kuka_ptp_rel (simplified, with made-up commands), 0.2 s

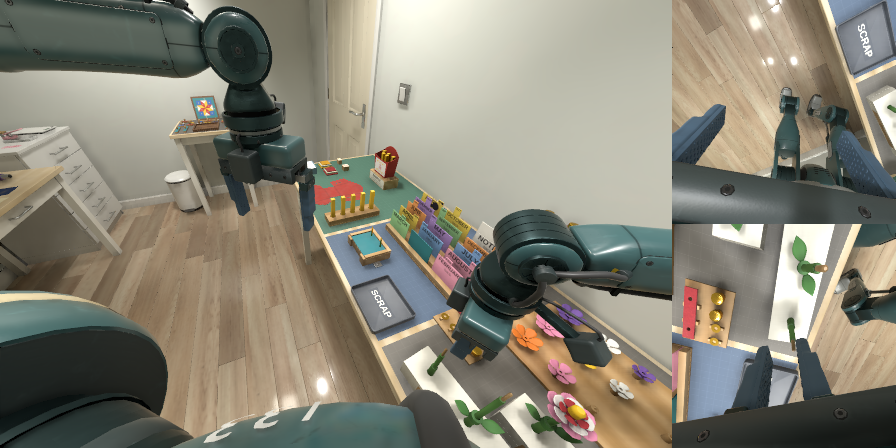R joints 103 37 -102 126 -84 81 18, 334 -105 183, 0 -1 -100, -94 34 0, 25. L joints -29 130 51 119 127 -85 54, 353 223 340, 0 0 -100, 0 -100 0, 110. Torso joints 431. Base. Camera 110 30 551, 74 27 -62, 34 -94 0

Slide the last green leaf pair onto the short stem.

R: PTP_REL {A1 1.60, A2 7.91, A3 0.72, A4 1.24, A5 1.83, A6 2.68, A7 -6.10}
L: PTP_REL {A1 0.02, A2 -0.10, A3 -0.04, A4 0.02, A5 -0.04, A6 -0.02, A7 -0.05}
